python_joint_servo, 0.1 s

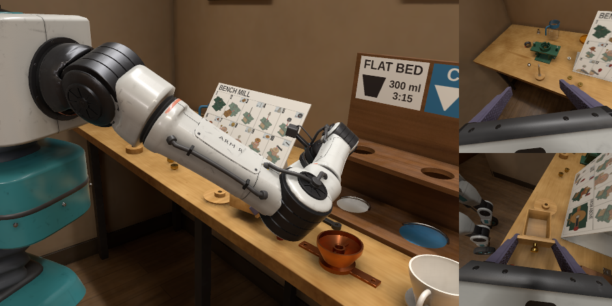R joints 19 56 -12 81 -84 86 -78, 464 -360 54, 15 62 -77, 97 -23 0, 87. L joints 50 47 -34 123 -141 97 48, 556 260 248, 70 3 -71, 5 -100 0, 128. Torso joints 376. Base. Camera -355 -590 492, 87 35 -34, 39 -92 3
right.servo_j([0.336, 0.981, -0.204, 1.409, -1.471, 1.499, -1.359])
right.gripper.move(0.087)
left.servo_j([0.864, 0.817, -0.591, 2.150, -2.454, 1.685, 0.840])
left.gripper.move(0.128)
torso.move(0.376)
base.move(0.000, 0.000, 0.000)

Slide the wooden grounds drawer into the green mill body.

right.servo_j([0.263, 1.028, -0.117, 1.638, -1.492, 1.410, -1.042])
right.gripper.move(0.077)
left.servo_j([0.862, 0.818, -0.591, 2.150, -2.455, 1.683, 0.840])
